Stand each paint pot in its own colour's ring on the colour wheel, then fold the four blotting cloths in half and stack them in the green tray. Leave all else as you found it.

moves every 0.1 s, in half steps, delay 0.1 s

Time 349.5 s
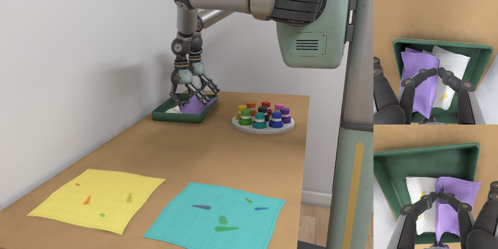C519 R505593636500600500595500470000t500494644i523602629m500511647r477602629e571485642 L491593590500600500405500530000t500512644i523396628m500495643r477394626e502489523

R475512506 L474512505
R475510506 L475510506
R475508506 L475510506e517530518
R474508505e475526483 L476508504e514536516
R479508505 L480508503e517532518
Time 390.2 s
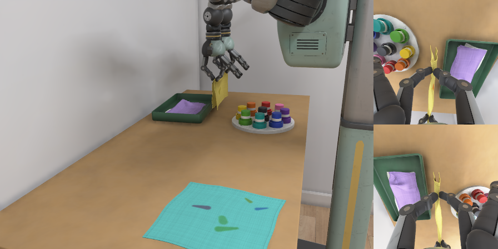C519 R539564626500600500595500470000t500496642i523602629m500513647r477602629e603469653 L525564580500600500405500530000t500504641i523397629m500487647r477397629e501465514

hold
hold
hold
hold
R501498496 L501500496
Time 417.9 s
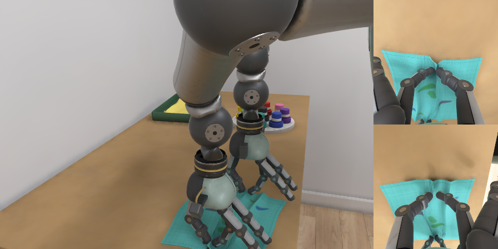C519 R532602427499600501590501457006t500485645i523602629m500508647r477602629e549496489 L507605386499600501409499542002t500509645i523397629m500490647r477397629e510496322

hold
hold
hold
Rt500496500
Rt500481500
Rt500481500
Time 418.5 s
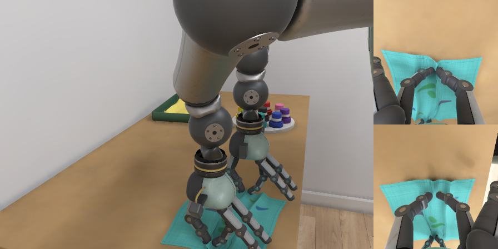C519 R532602427499600501590501457010t500480645i523602629m500508647r477602629e549496489 L507605386499600501409499542002t500509645i523397629m500490647r477397629e510496322

Rt500481500
hold
hold
hold
hold
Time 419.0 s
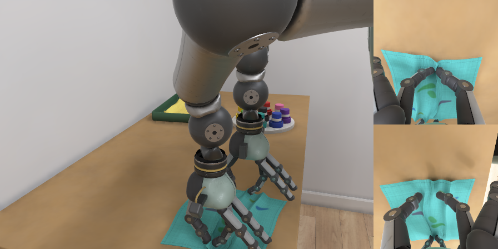C519 R532602427499600501590501457029t500462645i523602629m500508647r477602629e549496489 L507605386499600501409499542002t500509645i523397629m500490647r477397629e510496322

hold
R504500501
R506504500
R506506498
R504506499
R504508501
R504510501
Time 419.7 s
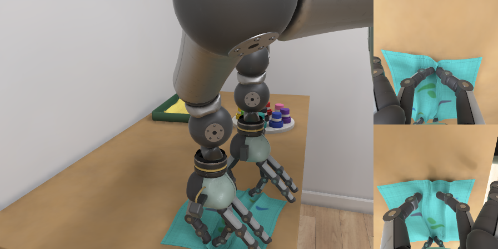C519 R532603426499600501590501457029t500461645i523602629m500508647r477602629e549497488 L507605386499600501409499542002t500509645i523397629m500490647r477397629e510496322

R503508501
R503504501
R503502501
hold
hold
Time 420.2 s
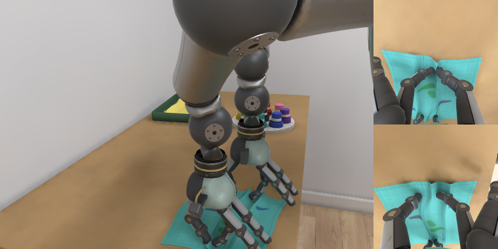C519 R532605426499600501590501457029t500461645i523602629m500508647r477602629e549498488 L507605386499600501409499542002t500509645i523397629m500490647r477397629e510496322

hold
hold
R503502501
R503504501
R503504501
R503504501
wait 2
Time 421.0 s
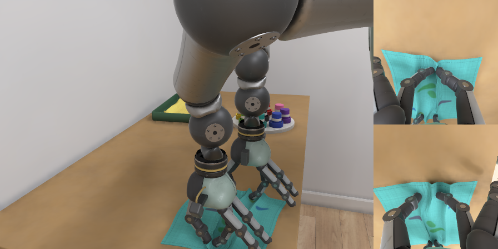C519 R533605426499600501590501457029t500461645i523602629m500507646r477602629e549499488 L507605386499600501409499542002t500509645i523397629m500490647r477397629e510496322

hold
Rt500521499
R501504502
Rt500519499
hold
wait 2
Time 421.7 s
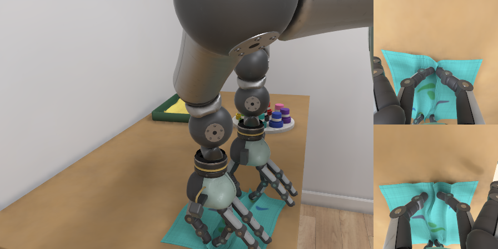C519 R532605426499600501590501457015t500476646i523602629m500509647r477602629e549498488 L507605386499600501409499542002t500509645i523397629m500490647r477397629e510496322

hold
hold
hold
Rt500518497
hold
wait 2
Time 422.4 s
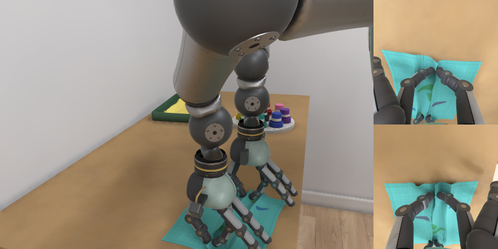C519 R532605426499600501590501457002t500489644i523602629m500509647r477602629e549498488 L507605386499600501409499542002t500509645i523397629m500490647r477397629e510496322

hold
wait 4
R506502498 L502498499
R506500498 L502496499
hold
hold
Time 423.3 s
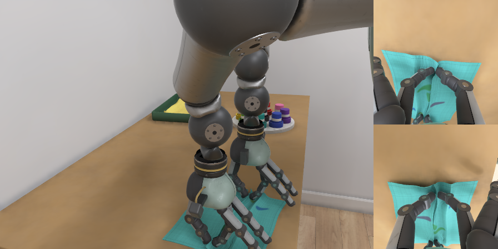C519 R532605426499600501590501457001t500491644i523602629m500510647r477602629e549498488 L507605386499600501409499542001t500508644i523397629m500490647r477397629e510496321

hold
Rt500512494m500493497
hold
hold
hold
hold
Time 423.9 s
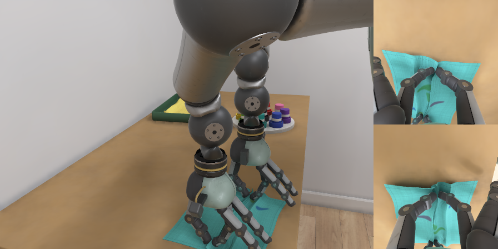C519 R532605426499600501590501457000t500493643i523602629m500511647r477602629e549498488 L507605386499600501409499542001t500508644i523397629m500490647r477397629e510496321

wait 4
Lt500488493m500508497
hold
Lt500489494
Lm500508497
Lm500508497
Lm500508497
Lm500508497
Lm500508497
Lm500508497
hold
Lm500508497
hold
R504500501 L503498501m500508497
R504498501 L503496501
R503496501m500492497 L503494501
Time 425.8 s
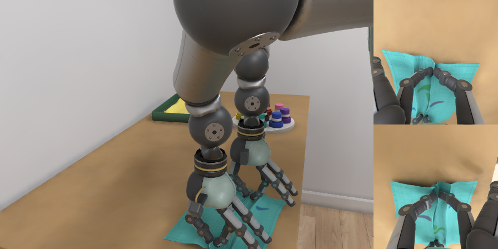C519 R532605426499600501590501457000t500494643i523602629m500512647r477602629e549498488 L507605386499600501409499542000t500504642i523397629m500487648r477397629e510496321

R503492501m500492497 L503490501m500508497
R503486501m500492497 L503486501
R503482501m500492497 L503484501
R503480501m500492497 L503482501m500508497
R503478501 L502478499
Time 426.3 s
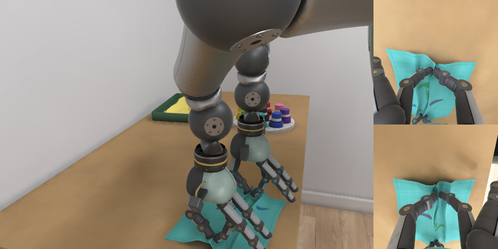C519 R532601426499600501591501457000t500496642i523602629m500513648r477602629e549496489 L507601386499600501409499542000t500503642i523397629m500487648r477397629e511495321

R503474501m500492497 L502474499
R501472502 L503472501
R501468502 L503470501
R499466503m500492497 L504468501
R499464503 L504464501
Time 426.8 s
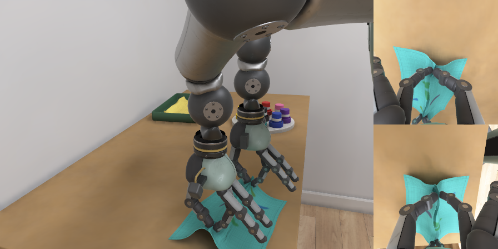C519 R532594427499600501590501457000t500496642i523602629m500513648r477602629e550492490 L507594386499600501409499542000t500503641i523397629m500487648r477397629e512492319

R499462503 L504464501
R497462503500498500500 L504464499m500508497
R495462504e503462497 L504464499498498501500
R495464504e505448496 L504464501
R494464506500498500500e506456498 L503464501500498500500
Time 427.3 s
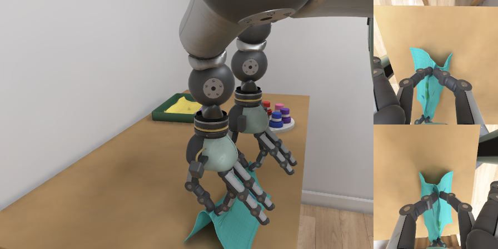C519 R530584427499600501591501458000t500496642i523602629m500513648r477602629e551482491 L508585385499600501409499541000t500503641i523397629m500487648r477397629e514489317

R494464506 L503464501
R490464508 L499464503499498498500
R487468511500498500500 L496464506e499480504
R483470512 L492466507e498472507
R479472512 L488468508498498501500e495474510
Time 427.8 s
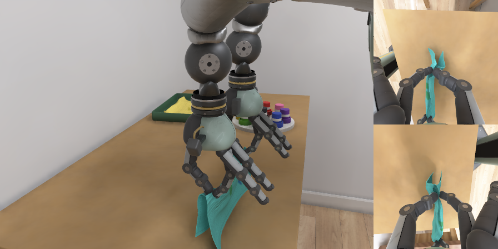C519 R527575429500600500592501460000t500496642i523602629m500513648r477602629e552476493 L506576386500600501408499540000t500503641i523397629m500487648r477397629e514484317

R477474512500498500500 L484470510e494474513
R477478514 L483472512e494474513
R477480514 L483476512e495472515
R479480514500498500500 L483478512500498500500e495476515
R483482512 L484482510
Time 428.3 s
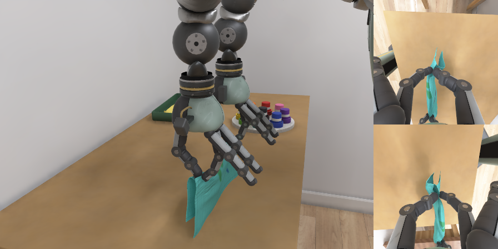C519 R520569433500600500592500461000t500496642i523602629m500513648r477602629e553472493 L501569389500600500408500539000t500503641i523397629m500487648r477397629e513477320

R484484510 L486482509
R486486509 L487484507
R488488508 L490486508
R490490508498498501500 L494488506500498500500
R493492505 L496490506e499484509
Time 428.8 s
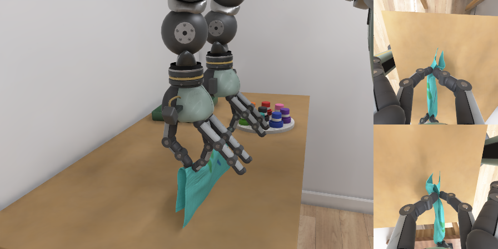C519 R515566435500600500593500462000t500496642i523602629m500513648r477602629e554470494 L497565391500600500408500538000t500503641i523397629m500487648r477397629e512475322

R495494504 L497492503e500482511
R499494503 L499494503e500486511
L501496502
R503498501
hold
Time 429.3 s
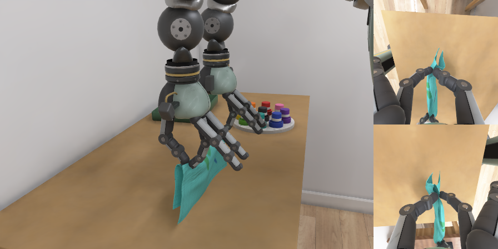C519 R514565435500600500593500462000t500496642i523602629m500513648r477602629e554470494 L496564391500600500407500538000t500503641i523397629m500487648r477397629e513472323

hold
hold
hold
hold
hold
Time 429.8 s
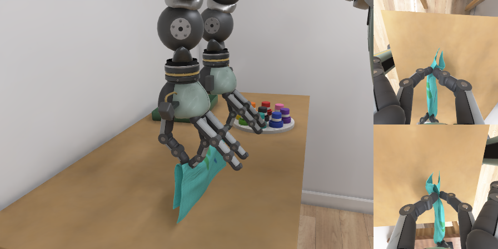C519 R514565435500600500593500462000t500496642i523602629m500513648r477602629e554470494 L496564391500600500407500538000t500503641i523397629m500487648r477397629e513472323

hold
hold
B501499500
B504495500
B509487500
B515479501
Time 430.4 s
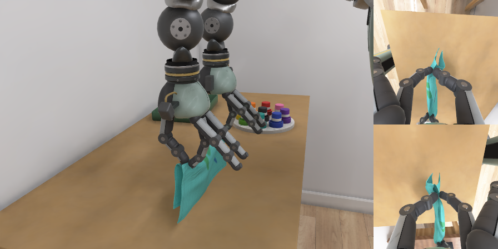C519 R514565436500600500593500462000t500496642i523602629m500513648r477602629e554470497 L496564392500600500407500538000t500503641i523397629m500487648r477397629e512472326

B521471501
B526464501
B530458500
B533453501
B536449501
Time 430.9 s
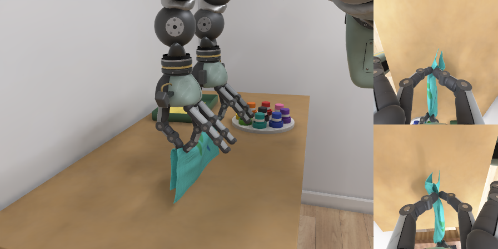C519 R510565459500600499593500462000t500496642i523602629m500513648r477602629e550470521 L493564415500600500407500538000t500503641i523397629m500487648r477397629e508472350

B538446501
B540444501
B540444501
B540445501
B538448501
